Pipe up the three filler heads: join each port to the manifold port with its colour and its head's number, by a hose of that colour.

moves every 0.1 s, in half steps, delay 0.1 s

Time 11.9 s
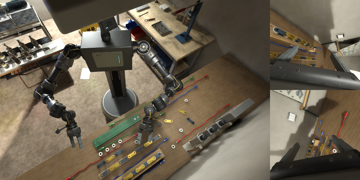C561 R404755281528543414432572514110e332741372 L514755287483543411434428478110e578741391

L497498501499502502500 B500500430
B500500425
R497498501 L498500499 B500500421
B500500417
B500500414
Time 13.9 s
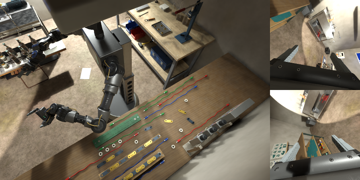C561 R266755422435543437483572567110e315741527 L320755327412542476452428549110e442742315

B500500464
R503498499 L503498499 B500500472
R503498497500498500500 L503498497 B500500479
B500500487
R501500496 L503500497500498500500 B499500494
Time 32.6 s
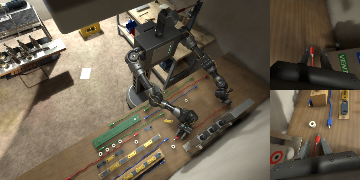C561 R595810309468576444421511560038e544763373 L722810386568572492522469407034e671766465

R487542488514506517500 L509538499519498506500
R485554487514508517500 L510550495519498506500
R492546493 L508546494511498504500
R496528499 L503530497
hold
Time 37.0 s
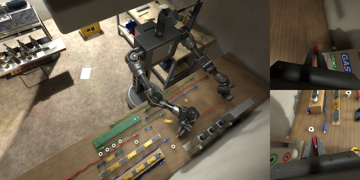C561 R591799312465576446423510563016e543764373 L719797390568573493523470407014e670769466

R500474500e502472501 L500474500e503470499
R500456500e502456501 L499456502e500458500
R499442502e502450501 L497444501e500452500
R497438501e500448500 L499438502e499448497
R500442500e500450500 L498442499e501450498
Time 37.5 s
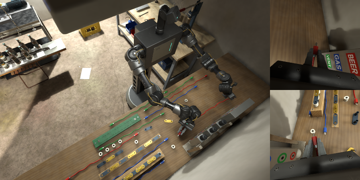C561 R591790312465576446423510563016e543757373 L719789390568573493523470407014e670762466

R500454500e500452500 L500452500e502450501
R500472500e500460500 L500472500e501458503
hold
hold
L500500500
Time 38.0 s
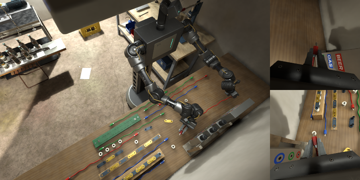C561 R591782312465576446423510563016e543747373 L719781390568573493523470407014e670752466

hold
hold
hold
R503486490496488492500 L492486487492510500500
R509474480493478483500 L484476470486520498500
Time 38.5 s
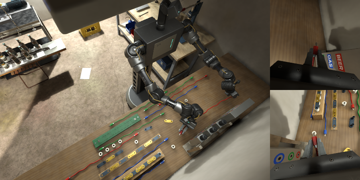C561 R591782312465576445423510563016e543747373 L719781390568573493523470407014e670752466

R509466471488472477500 L477468459482528498500
R509464471487470475500 L476464457480530498500
R510466476487470475500 L475464459480530498500
R510464480489468476500 L472466462480530498500
R509464484489470476500 L469468465480530498500
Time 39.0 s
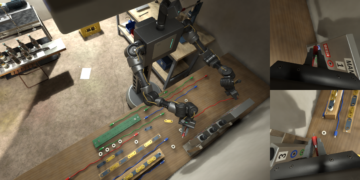C561 R594775306493575434414530542016e533752370 L714773381565569468502456410014e672753469

R506464489489470476500 L465466470480530498500
R502464494489470476500 L460466475480530498500e511504526
R499464502489470476500 L455464477480530498500e511506526
R498464506487470475500 L451466482482530498500e510508528
R496466511487470475500 L448466486482530498500
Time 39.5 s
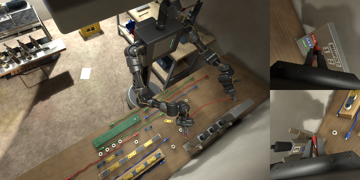C561 R595766305524567429415549518016e520757368 L705766374555561443480443420014e674754475

R496464513489468476500 L445466489480530498500
R493464517489468476500e430512497 L444466491480530498500
R493464521489468476500e426510496 L441466494480530498500
R493464521489470476500e423508497 L443464495480530498500
R493468521490472478500 L445468495482528498500
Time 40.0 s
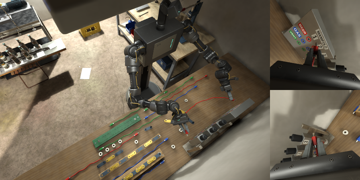C561 R593758308553552433425566492016e504760367 L692758372540549423462432437014e676757482

R493470517490476480500 L454472494484524499500
R496480513493484487500 L471482497489516501500
hold
L498498499
R501502498
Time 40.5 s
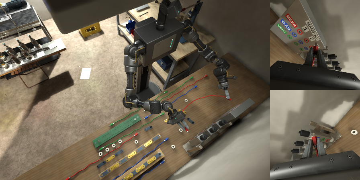C561 R592753311567542439435573478016e494762368 L684753371528542414454427450014e676759486

hold
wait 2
R498500499
hold
hold
R512502508501488509500 L491502495510506495500
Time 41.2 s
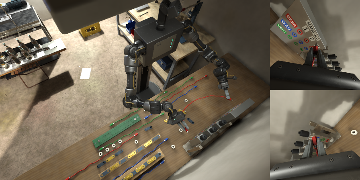C561 R592754311567542439435572478016e494762368 L685754371528542414454427449014e676759486

R522506515501476517500 L482504490518512491500
R532512518503468524500 L477506486523516486500
R531528516506468527500 L480510485523514488500
R528548511512470529500 L485512483521514488500
R523570505516472530500 L489516482520514490500
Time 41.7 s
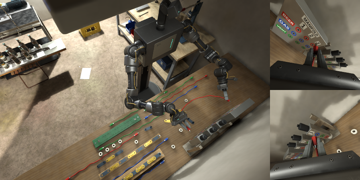C561 R597756314570552451430564468016e498756363 L681755369525550417445437445014e677754480

R521592498518476529500 L496520480518512491500
R519602491521480527500 L500522479515510492500
R519606491519484525500 L500528479513508493500
R519596493516488522500 L500532479510506495500
R522584496512490516500 L498536480505504497500
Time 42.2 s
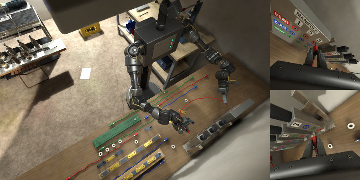C561 R602777313563573473424553463016e509749360 L680759364521559422436449443014e677749472

R524572497507494511500 L494540479503504499500
R525560500 L492546479503502499500
R525552501 L492548479
R516532501500500500500 L494534486
R506514500
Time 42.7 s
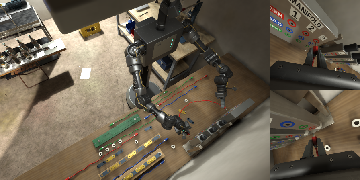C561 R608793313558579480421549462016e518748361 L679769359521562424433452443014e674752470

L498500499
hold
hold
R500500500
hold
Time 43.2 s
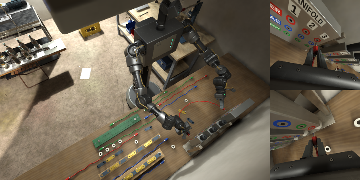C561 R609795313558579480422549462016e518749362 L678771358521562424433452443014e673753470

R502500501
L500498500
R502498501
hold
L500500500
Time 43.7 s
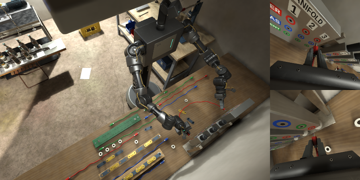C561 R609795313558579480421549462016e519749362 L678771358521562424433452443014e673753470

hold
hold
hold
R504504495488500492500 L504504493485500493500e505512525
R508506488476500484500 L508508488475500486500
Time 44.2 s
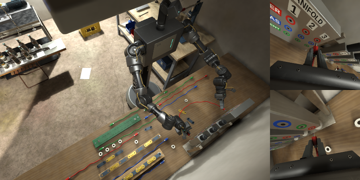C561 R609795312559579480422549462016e519748362 L679771358521561424433452443014e673753470

R509508486472502481500 L510512488470500482500
R509502486476502484500 L509506490473502485500
R509502486 L509504490484500491500
R509502486493500496500 L510502488493500496500
R512500483 L510502482
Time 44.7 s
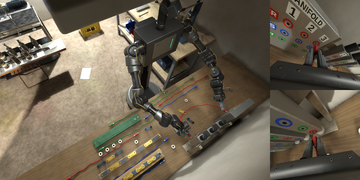C561 R611796309566567467427550454016e512757366 L681773355526544414428450452014e673758478

R512502483 L510502480
R509500486 L507502485
L508500488498500499500
L507500490
hold
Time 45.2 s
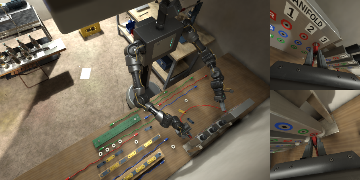C561 R613797308566567467427550454016e515755365 L682773354526544414428450452014e672758476

hold
R510502482499502497500 L514502481
R515504473497504497500 L519504472498498499500
R519506466 L526508464
R522508463497504497500 L534508458498496499500
